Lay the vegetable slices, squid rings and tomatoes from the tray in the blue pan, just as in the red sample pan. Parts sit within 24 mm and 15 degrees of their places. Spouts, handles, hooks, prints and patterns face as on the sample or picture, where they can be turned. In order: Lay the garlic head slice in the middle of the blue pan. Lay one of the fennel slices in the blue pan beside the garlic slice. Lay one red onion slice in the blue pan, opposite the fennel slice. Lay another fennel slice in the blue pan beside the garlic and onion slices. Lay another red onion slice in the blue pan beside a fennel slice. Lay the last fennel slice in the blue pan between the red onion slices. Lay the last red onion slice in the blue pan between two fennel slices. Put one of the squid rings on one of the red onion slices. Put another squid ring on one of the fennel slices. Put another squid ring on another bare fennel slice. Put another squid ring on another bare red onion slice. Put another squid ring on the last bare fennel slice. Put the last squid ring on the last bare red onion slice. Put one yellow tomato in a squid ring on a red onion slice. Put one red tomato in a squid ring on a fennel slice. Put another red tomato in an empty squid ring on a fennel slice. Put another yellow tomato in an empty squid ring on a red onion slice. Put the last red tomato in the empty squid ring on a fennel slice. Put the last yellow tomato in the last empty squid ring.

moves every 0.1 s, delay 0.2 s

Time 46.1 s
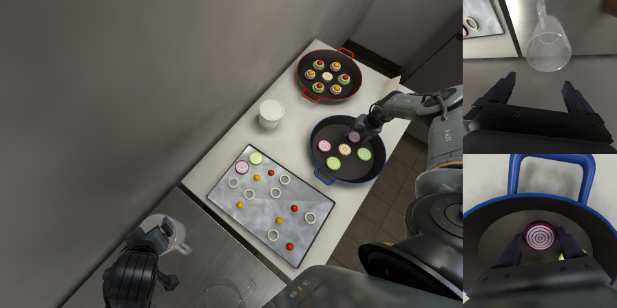C569 R642718355500600500590500457069e620589307 L444653249476591534418500442094e490648165 E465569

R455480489500497500500
R451490489
R449497488499498501500
R449500488500497501500
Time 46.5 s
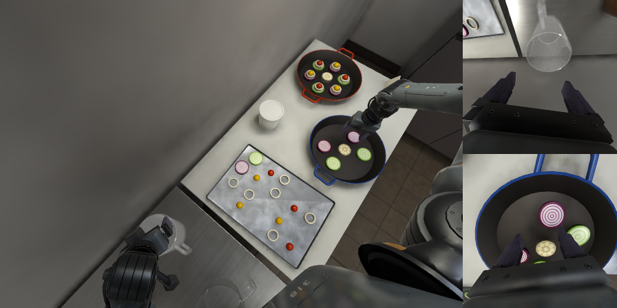C569 R627708352500600501592500460069e627578304 L444653249476591534418500442094e490648165 E465569

R449501488500497500500
R448500489500498500500
R449500489499498500500e488502510
R449500489499498500500e485504512
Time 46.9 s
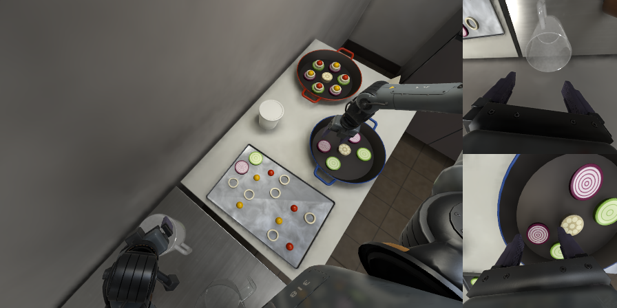C569 R604707347500600501593500464069e625579305 L444653249476591534418500442094e490648165 E465569

R449500488500497500500e484504513
R449501488500497500500
R450500489500498500500
R449500488500498501500
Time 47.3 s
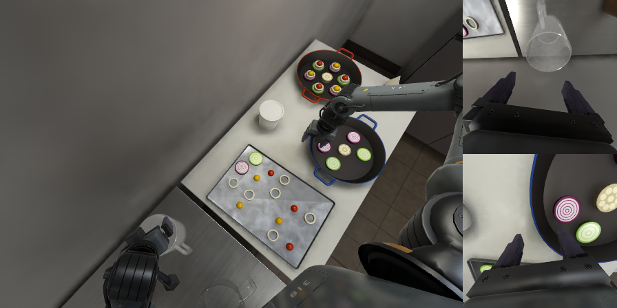C569 R582708341500600500595500467069e617581311 L444654249476591534418500442094e490649165 E465569

R449500488500497500500
R449500489500497500500
R448500489
R450501488499498500500e464509514
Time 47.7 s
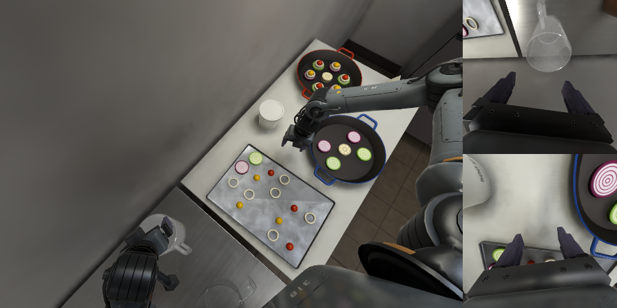C569 R559707336500600501596500471069e606585317 L444653249476591534418500442094e490648165 E465569

R450503488499497500500
R451505489500497500500
R462511491500498500500
R474515494500498500500
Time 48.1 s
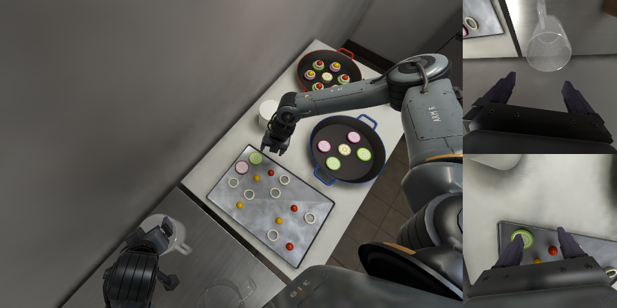C569 R537708331500600500597500474069e590591323 L444654249476591534418500442094e489648165 E465569

R488511497
hold
hold
hold
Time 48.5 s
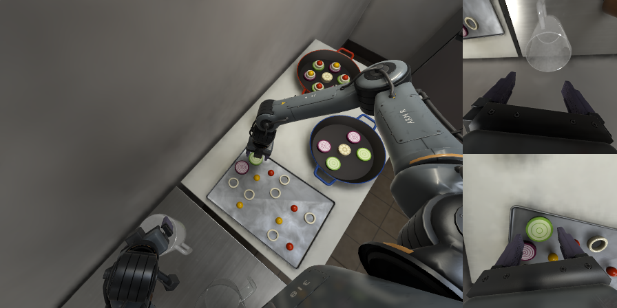C569 R527713329500600500597500477069e582594323 L444654249476591534418500442094e490648165 E465569

R500509500
R500518500
R500520499
R500516500500499500497
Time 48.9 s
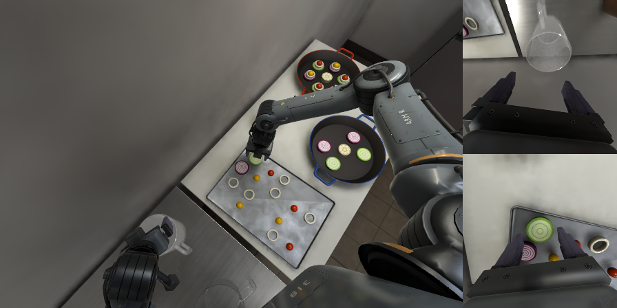C569 R527716329500600500597500477069e581597323 L444654249476591534418500442094e490648165 E465569

R500510500
R500505500
R500502500
hold
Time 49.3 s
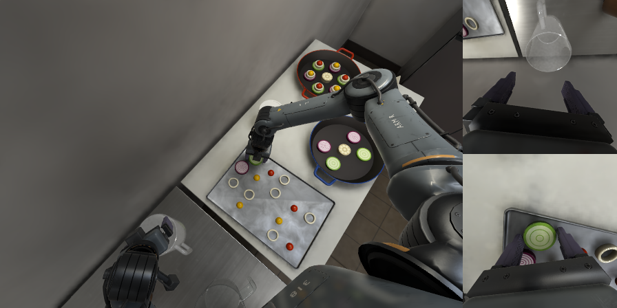C569 R527722329500600500597500477069e579600322 L444654249476591534418500442094e490648165 E465569

R500500500500500500497
hold
R500500500500500500497
hold
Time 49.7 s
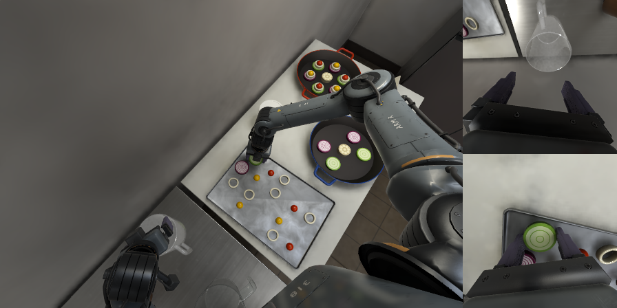C569 R527722329500600500597500477063e579600322 L444654249476591534418500442094e490648165 E465569

R500500500500500500497
hold
R500500500500500500497
R500498500
R501488500
R504477502500500500497e512485504
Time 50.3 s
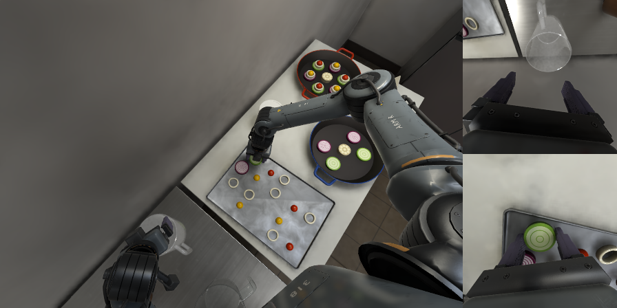C569 R527722329500600500597500477061e579599322 L444654249476591534418500442094e490648165 E465569

R517470507500498500500e523477504
R532469510500496500500e535474500
R544478514500495500500e540478495
R548489515500495500500e537483492
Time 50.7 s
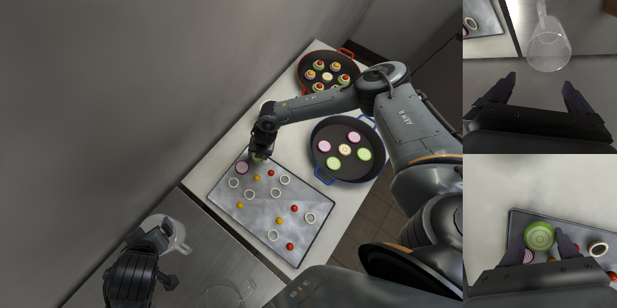C569 R532711331500600500598500479060e589590323 L444653249476591534418500442094e490648165 E465569

R550496515500495500500
R550499517500495500500
R551501517500495500500
R551501517500495500500
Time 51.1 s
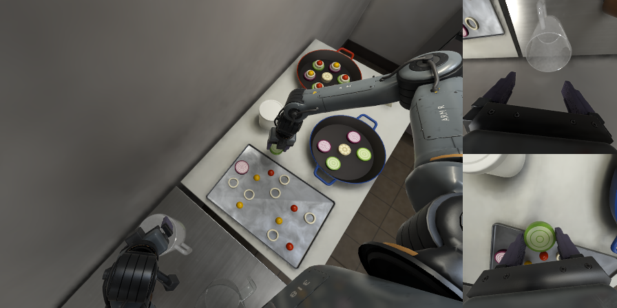C569 R553706337500600500599500487060e605584318 L444653249476591534418500442094e490648165 E465569

R551500517500495500500
R551500517500495500500
R551500517500496500500
R551500516500496500500
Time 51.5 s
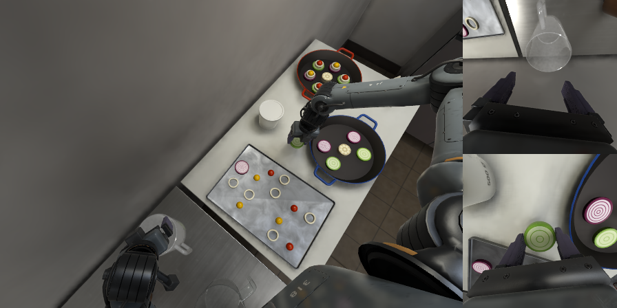C569 R576707345500600500600500495060e616581313 L444653249476591534418500442094e490648165 E465569

R550500516500495500500
R551500517500495499500
R551500517501495500500e504497498
R549502516501495500500
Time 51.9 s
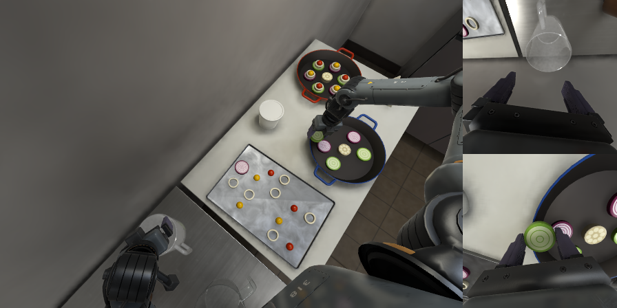C569 R599707352500600500600500502060e621580309 L444653249476591534418500442094e490648165 E465569

R540504514500495500500
R530506510500495500500
R517504505
hold
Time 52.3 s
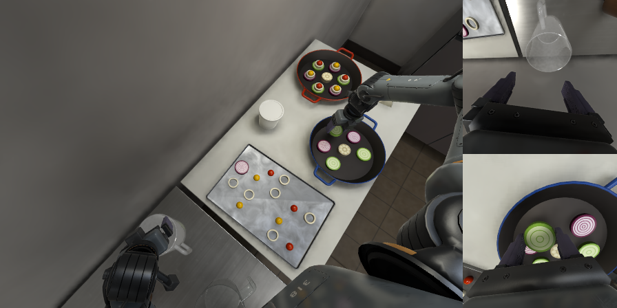C569 R618708359499600500599501510060e620581310 L444653249476591534418500442094e490648165 E465569

hold
hold
R499514501
R499527502
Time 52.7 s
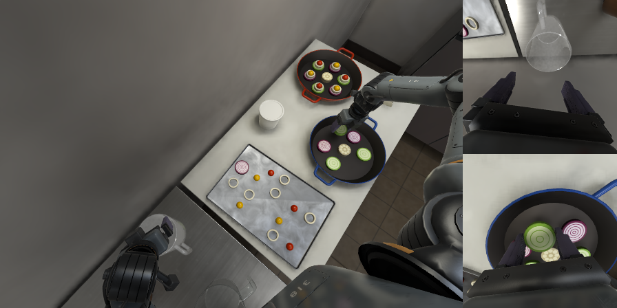C569 R621709360500600500599500511060e620581310 L444653249476591534418500442094e490648165 E465569

R499528500
R500521501
R501513501
R500507500500500500510
